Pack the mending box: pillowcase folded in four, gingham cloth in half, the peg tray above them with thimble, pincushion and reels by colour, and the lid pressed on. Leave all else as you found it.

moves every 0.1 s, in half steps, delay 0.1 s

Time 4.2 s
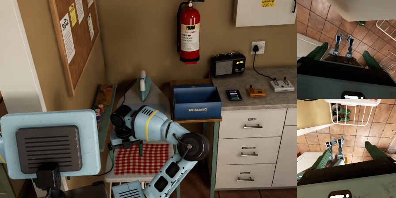C532 R469731504499600500596500528110e534684464 L396733478501600500596499528110e322694463

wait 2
B500498501
B499495502
B498492503
B498490504
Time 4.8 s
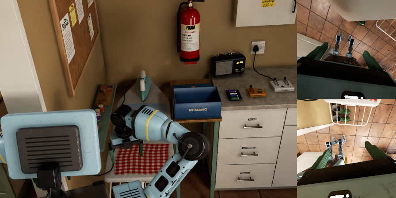C532 R469730505500600500596500528110e534684464 L396733478501600500596499528110e323694463

B498487505
B497485506
B497483507
B496481508
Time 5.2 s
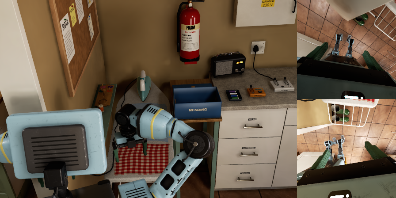C532 R473731506500600500596500529110e539684466 L401733478501600500596499529110e327694462

B496479508
B496477509
B495475510
B495473511
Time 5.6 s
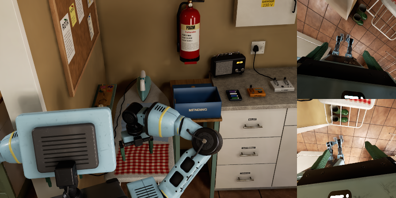C532 R481730508500600500595500532110e547684470 L409733478501600500595499532110e335694461

B495471512
B494469513
B494467513
B494466513
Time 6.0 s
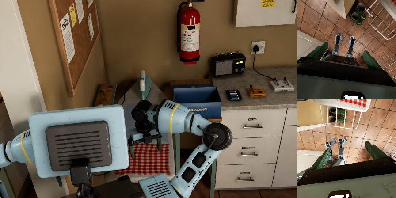C532 R490731512500600500593500536110e557684476 L420733479501600500593499536110e346694459

B493465514
B493464515
B493463515
B493462515
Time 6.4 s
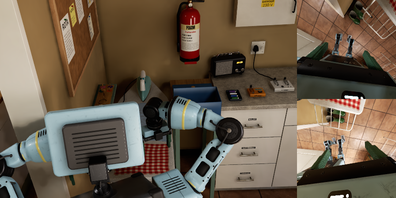C532 R501730516499600500592500540110e569684483 L432733481501600500592499540110e359694457

B493461516
B493460516
B493460516
B493459516
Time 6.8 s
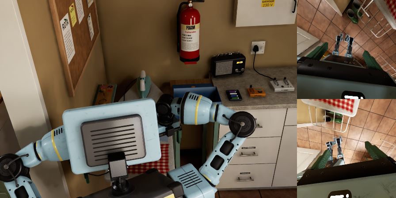C532 R511731521499600500590500543110e582684492 L444733483501600500590499543110e373694456

B493460516
B492460516
B492459517
B493459517
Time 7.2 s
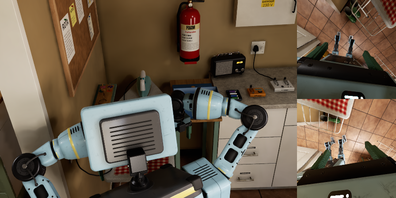C532 R525731528500600500588500548110e596684502 L460733486501600500588499548110e389694456

B493460516
B493461515
B493462515
B493463515
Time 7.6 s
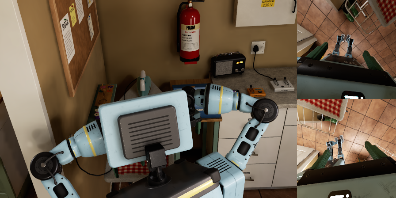C532 R536731535499600500585500552110e609684512 L474733490501600500585499552110e404694456

B493463515
B493464514
B494466514
B494468513
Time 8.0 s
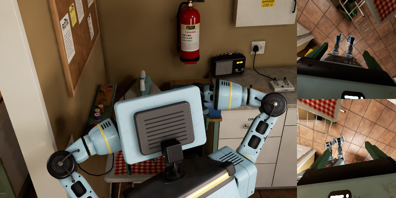C532 R545731541499600500583500556110e620684522 L484733493501600500583499556110e418694457

B494469513
B495471512
B495473511
B495475510
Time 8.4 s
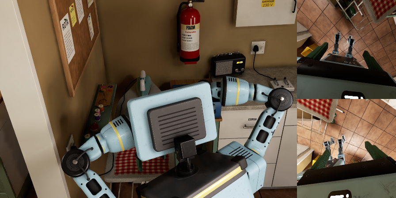C532 R554731547499600500581500559110e629684531 L495733497501600500581499559110e430694459

B496476509
B496478508
B496481508
B497483507
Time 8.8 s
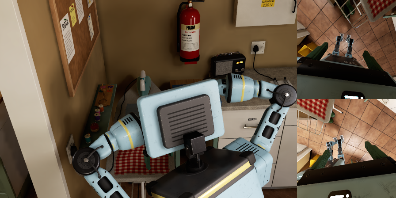C532 R560731552499600500579500561110e636684538 L503733501501600500579499561110e439694460

B497485506
B497487505
B498490504
B499492503
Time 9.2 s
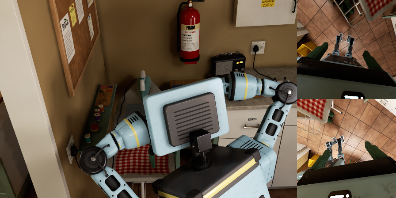C532 R565731556499600500578500563110e640684543 L508733503501600500578499563110e445694461

B499495502
hold
B500499501
B502497501
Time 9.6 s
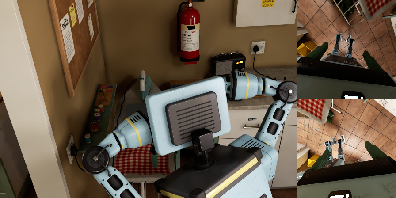C532 R566731557499600500578501563110e642684544 L509733504501600500578499563110e447694461

B504494501
B506491501
B508488502
B511486503
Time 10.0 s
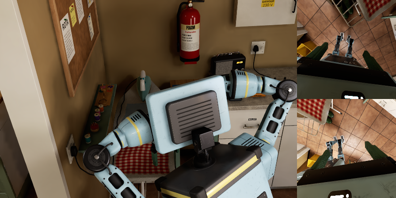C532 R566730560499600500577500563110e642684547 L510733506501600500577499563110e447694464

B513483503
B514480503
B516477504
B518475504
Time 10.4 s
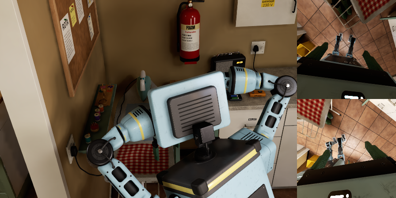C532 R567730568499600500577500564110e643684556 L511733514501600500577499564110e449694471

B520474504
B521471505
B523469506
B524467506
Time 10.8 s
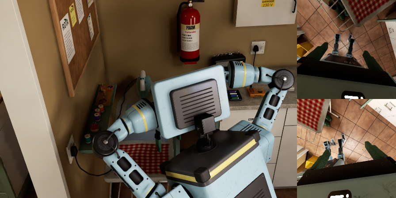C532 R569730583499600500576500565110e645684571 L514733529501600500576499565110e453694483

B525466506
B526464506
B527463506
B528463506
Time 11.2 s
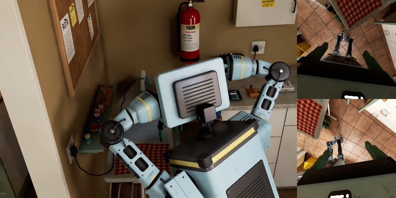C532 R571730602499600500575500567110e648684591 L518733546501600500575499567110e456694499

B529462507
B529461507
B529460507
B529460507
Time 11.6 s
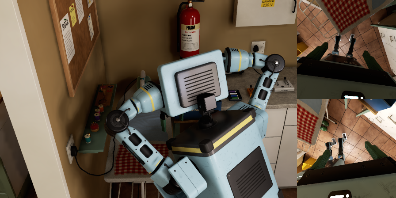C532 R573730622499600500573500568110e650684613 L521733566501600500573499568110e460694517

B529461507
B529461507
B528461507
B528462506
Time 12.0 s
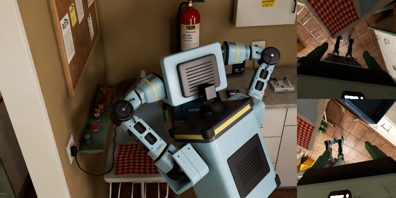C532 R575731641499600500572500569110e651684635 L523733583501600500572499569110e464694536

B527463506
B526464506
B526465506
B524467506
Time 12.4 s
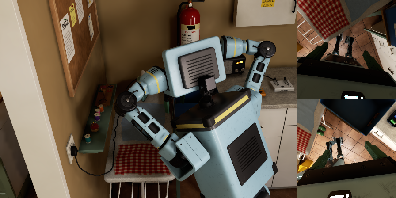C532 R576731663499600500570500571110e653684656 L526733604501600500570499571110e467694554

B523469506
B522471505
B520473504
B518474504
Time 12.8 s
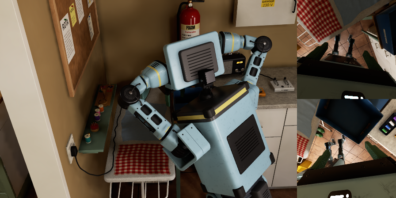C532 R576731677499600500569501572110e653684674 L527733618501600500569499572110e470694568

B516477504
B515480504
B513483503
B511485503
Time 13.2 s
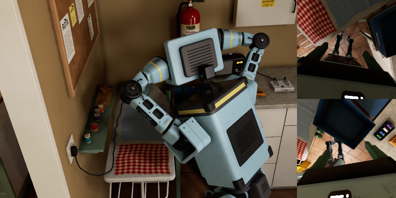C532 R577731691499600500568501573110e654684687 L528733631501600500568499573110e471694579

B509488502
B507491501
B504494501
B502497501
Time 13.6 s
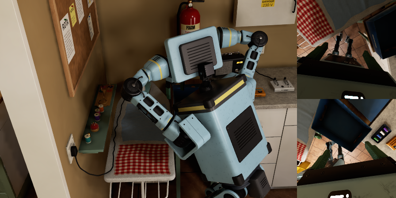C532 R577731696499600500568501573110e654684695 L529733636501600500568500573110e472694585

hold
hold
hold
hold
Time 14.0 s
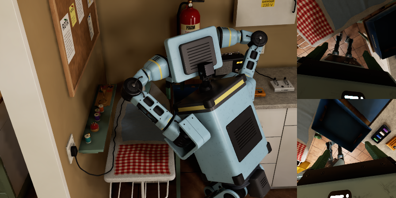C532 R577730697499600500568500573110e654684696 L529733636501600500568499573110e472694586

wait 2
R502500504
R505498507499502503500
R509498511500504506500
R512498519499506509500e523516499
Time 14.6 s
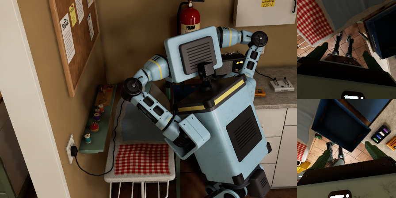C532 R577730698498600500569502573110e655685696 L528733636501600500568499573110e472694586

R516498524498506510500e528520499
R518496527498508512500e533526501
R521498530499508513500e536534504
R522502532497508514500e539540505
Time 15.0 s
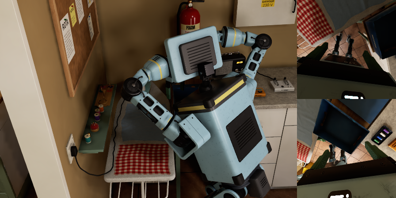C532 R581730703490599499572508569110e661689696 L529733636501600500568499573110e472694586

R523506534498508516500e539548505
R523508536496508517500e540554507
R522512536494508518500e538562513
R517516536495506519500e533568517
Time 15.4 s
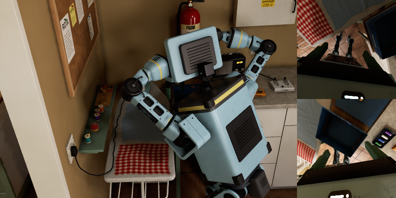C532 R586731711477597497574519564110e669700698 L529733636501600500568499573110e472694586

R513522536495504519500e527574519
R505524533495500519500e517574521
R497528529492498518500e508574525
R487532525492496518500e500580530
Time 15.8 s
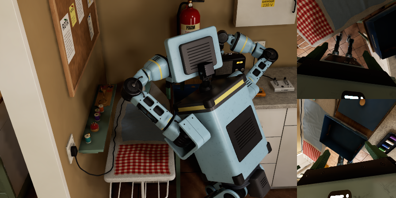C532 R588736718463593493571533562110e675716702 L529734637501600500568499573110e472694586

R474532521494494518500e489580535
R464532517496490517500e475574539
R454530510497486514500e465570541
R442526502499484513500e451564544 Le499498498
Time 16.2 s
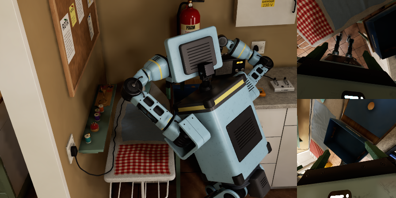C532 R582743723452586486562545564110e673732709 L529733637501600500568499573110e472694586

R433522495500482511500e443554545
R424516488502478510500e436542544
R419512482506476508500e424530542
R418506475509476507500e423524538
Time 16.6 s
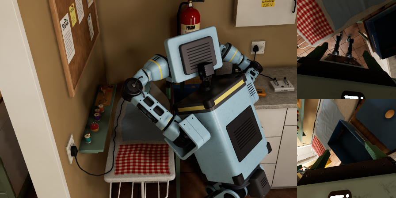C532 R567747721448583479548549573110e660744719 L529734637501600500568499573110e472694586

R418500469511476506500e419508534
R420498464514476503500e415498531
R423492460516476502500e417486526
R426492457518478501500e420478520
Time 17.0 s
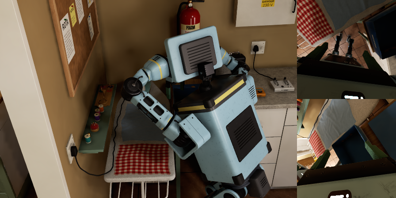C532 R549747714450583477532543585110e642747727 L529733637501600500568499573110e472694586

R430488457520478500500e422470515
R436490455522478500500e424466510
R444488458523482499500e431462505
R451490460523484499500e437458500
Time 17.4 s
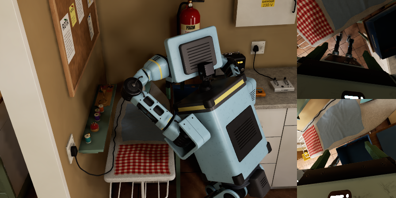C532 R535745705453587482518529594110e625741730 L529733637501600500568499573110e472694586

R456490462522484500500e445460497
R462490466521486498500e450460495
R467492473519488499500e458464493
R473492477517490499500e465464493
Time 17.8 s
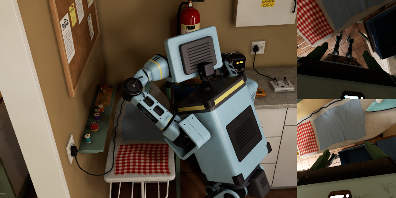C532 R526744698456589491509515599110e612732730 L529733637501600500568499573110e472694586

R479496481514492498500e470470491
R484496483513494499500e475474491
R488496488510496498500e482482494
R492498492506498500500
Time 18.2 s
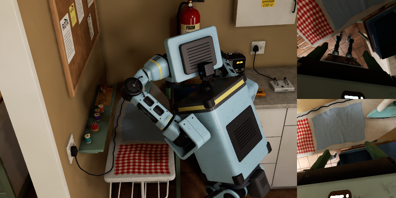C532 R521742693458591499502502600110e606726728 L529733637501600500568499573110e472694586

hold
hold
R500500500500498500500
hold
hold
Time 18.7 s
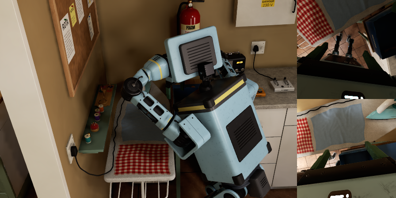C532 R520742693458591500501500600110e604724727 L529733637501600500568499573110e472694586

R494522490500500494493 L457516505501492502500
R486544482500500485486 L413532510502484506500
R479554476499502483500 L392542510502480506500
R480550478499502483493 L394540510504480505500e462534455
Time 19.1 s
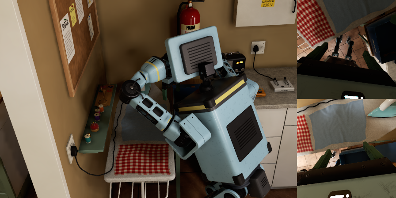C532 R519747691462593500501500600096e601725727 L520737638499600501563500577110e468697583

R484550478499500483500 L399538512504478505500e469528457
R486550478500500485493 L401538511503478507500
R484550478500500485500 L397538512503480507500
R484552478499500483492 L396540511503480507500
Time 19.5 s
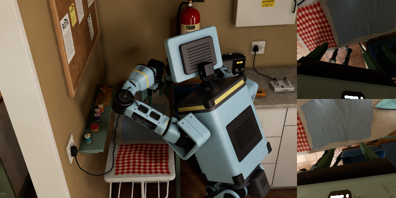C532 R515757686474597500501500600082e591728725 L497746640495600502550500586110e461705574

R484550478499500483500e459510485 L399540512503480507500
R484548478500500485493e458510483 L403540516504480505500
R484548478500500485500e457512481 L410540524504480505500
R485550480499500483494e460518482 L418544532503480507487
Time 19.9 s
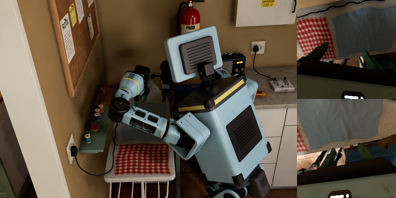C532 R512768681486599500501500600067e583730722 L475754642490599503537500593110e456712569

R486546482500500485500e462516481 L428546545503480507500
R488550481500502485497e464516480 L436552555502480504478
R489548483500502489500e469520483 L448552567502480504500
R491548489500500494500e478524488 L458554576502482504483
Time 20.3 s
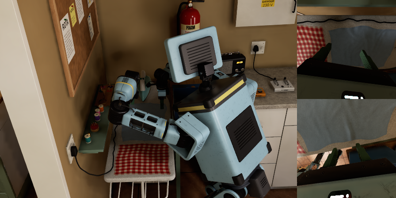C532 R509779677499600500502500600058e574734717 L459765651487599502522501598083e455718574

R494550492500500494500 L466560581502482504500
R495546493 L472560583503482503488
R496544495 L477564575503484503500
R499542498500500500497 L484568561502486504500
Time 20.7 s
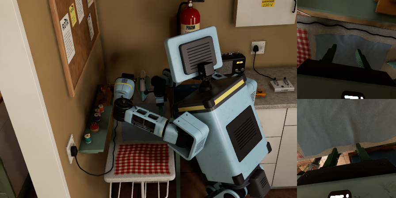C532 R507790674504600500502500600058e570739715 L450778667484599501508501600056e459724589

R500538500 L492574538
R500534500 L498578520
R500530500 L499570507
R500526500 L502556504
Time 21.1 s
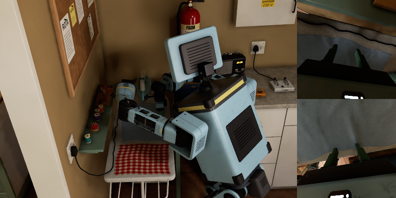C532 R507798674504600500502500600055e570744715 L447794675483598499502501600056e463733599

R500514500 L503532501
hold
hold
hold
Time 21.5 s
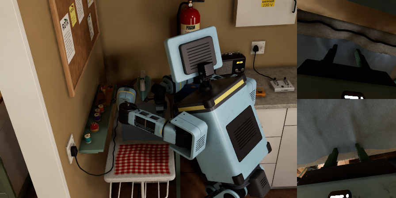C532 R507802674504600500502500600055e570746715 L447801675483598500502500600056e463737599

R500502500 L500502500
R500504500 L500504500
R500506500 L500506500
R500506500 L498506501
R500506500 L498506501
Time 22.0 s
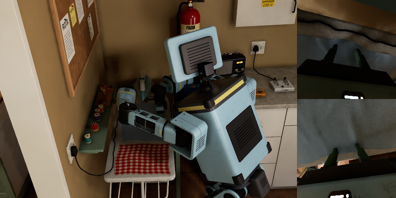C532 R507802674504600500502500600055e570747715 L447802675483598500502500600056e463737599

R500506500 L500504500
R500504500 L500504500
R500504500 L498504501
R500506500 L498506501
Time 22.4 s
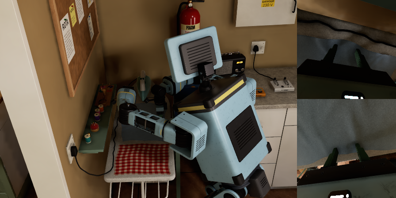C532 R507803674504600500502500600055e570747715 L447803675483598500502500600056e463738599

R500506500
L500502500
hold
hold
R500502500 L500502500
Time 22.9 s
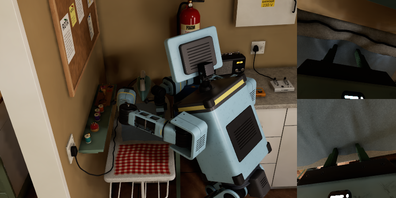C532 R507804674504600500502500600055e570748715 L447804675483598500502500600056e463739599

R500504500 L500504500
R502506499 L498504501
L498504501
L500506500
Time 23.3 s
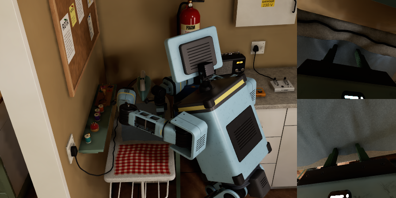C532 R507804674503600500502500600055e570748715 L447805676483598500502500600056e463739600

L500506500
hold
hold
L498504501
hold
L500506500
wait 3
